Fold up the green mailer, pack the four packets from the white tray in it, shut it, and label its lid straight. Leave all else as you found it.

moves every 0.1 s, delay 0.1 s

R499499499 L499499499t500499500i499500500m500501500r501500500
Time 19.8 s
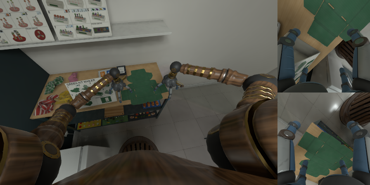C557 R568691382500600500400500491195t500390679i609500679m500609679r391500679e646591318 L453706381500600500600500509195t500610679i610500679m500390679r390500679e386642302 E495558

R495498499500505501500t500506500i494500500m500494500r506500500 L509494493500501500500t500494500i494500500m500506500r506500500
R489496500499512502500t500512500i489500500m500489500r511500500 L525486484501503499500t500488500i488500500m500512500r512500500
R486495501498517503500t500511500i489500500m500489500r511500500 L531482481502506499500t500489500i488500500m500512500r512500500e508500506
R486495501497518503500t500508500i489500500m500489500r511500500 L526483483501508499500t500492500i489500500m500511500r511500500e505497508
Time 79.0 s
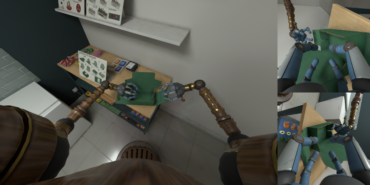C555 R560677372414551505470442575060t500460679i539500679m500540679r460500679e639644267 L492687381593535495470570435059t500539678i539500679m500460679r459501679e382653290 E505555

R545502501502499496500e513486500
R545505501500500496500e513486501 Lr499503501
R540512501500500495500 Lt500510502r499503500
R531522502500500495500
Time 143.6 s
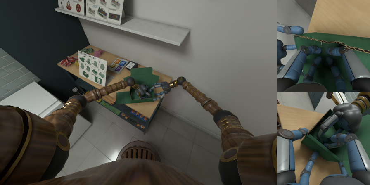C555 R538698390416554493492501600163t500418679i547500679m499601680r458501679e628636298 L524709389559581505449542425029t500524678i525500679m500475679r475500679e398638325 E505555

Rt500502500 Lt500514506
Rt500507498
Rt500509496 Lr496500502
hold
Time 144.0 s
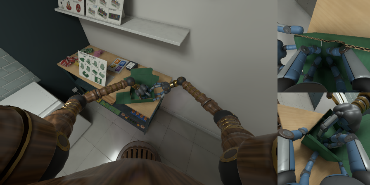C555 R538698390416554493492501600163t500417680i547500679m499600680r458501679e628636298 L524709389559581505449542425029t500524678i525500679m500475679r475500679e398638325 E505555

hold
Lt500514506
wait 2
R500499497 Li500501500
R500499496 Lr497501502
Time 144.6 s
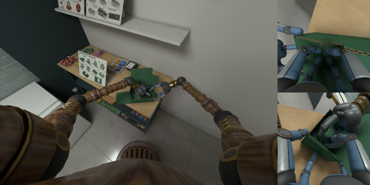C555 R538698390416554494493500600159t500421677i547500679m499600680r458501679e628637297 L524709389559581505449542425029t500524678i525499679m500475679r475500679e398638325 E505555

R500499496
R499499496
R499500495
R500500495
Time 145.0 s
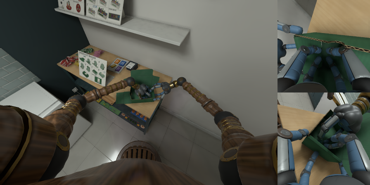C555 R538698389416555494493500600158t500422677i547500679m499599680r458501679e629637296 L524709389559581505449542425029t500524678i525500679m500475678r475500679e398638325 E505555

hold
Lt500513505
Rt500497504 Li501499500r496501501
Rt500501504
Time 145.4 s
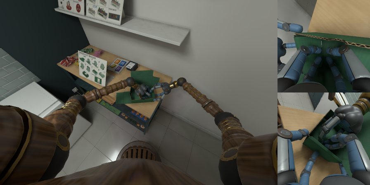C555 R538698388416555494492500600159t500422677i547500679m500600680r458501679e629637295 L524709389559581505449542425029t500524678i525500679m500475678r475500679e398638325 E505555

Rt500502504
R499499499t500500501 L504503498
R499499500t500498498 L506501499
Rt500497495 L508501500m500500501r497501501
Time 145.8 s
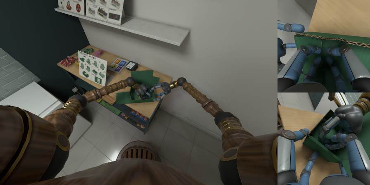C555 R538698388416555493492500600159t500421681i547500679m500599680r458501679e629637295 L524709389559581504449541425031t500526679i525500679m500475678r474500679e399638325 E505555

R498499500t500496494 L509501500
R497499500t500500494r500500499 L510502500t500508504r502500499
R496500499t500502497r501501499 L510503499t500506503r503499499
R495500498t500504503r501502499 L510504499t500505503m501499501r503499499
